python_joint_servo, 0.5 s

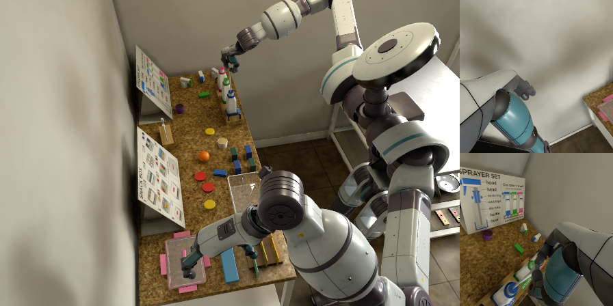R joints 54 117 -58 120 60 -63 92, 399 -738 313, 2 -1 -100, 38 -92 1, 1, tips 24 41 133, 27 69 136, 9 55 80. L joints 96 60 -37 97 71 -105 25, 664 446 633, 0 0 -100, -100 0 0, 119, tips 21 14 152, 30 -130 154, 6 -130 154. Torso joints 541. Base. Camera 707 831 1398, -12 -67 -73, -98 21 -3
right.servo_j([0.943, 2.046, -1.018, 2.095, 1.048, -1.094, 1.612])
right.gripper.move(0.001)
right.move_thumb(0.024, 0.041, 0.133)
right.move_index(0.027, 0.069, 0.136)
right.move_middle(0.009, 0.055, 0.080)
left.servo_j([1.679, 1.050, -0.644, 1.694, 1.238, -1.829, 0.429])
left.gripper.move(0.119)
left.move_thumb(0.021, 0.014, 0.152)
left.move_index(0.030, -0.130, 0.154)
left.move_middle(0.006, -0.130, 0.154)
torso.move(0.541)
base.move(0.000, 0.000, 0.000)

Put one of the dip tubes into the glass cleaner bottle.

right.servo_j([0.933, 2.009, -1.135, 2.106, 0.901, -1.019, 1.753])
right.gripper.move(0.000)
right.move_thumb(0.025, 0.046, 0.131)
right.move_index(0.028, 0.064, 0.133)
right.move_middle(0.009, 0.055, 0.079)
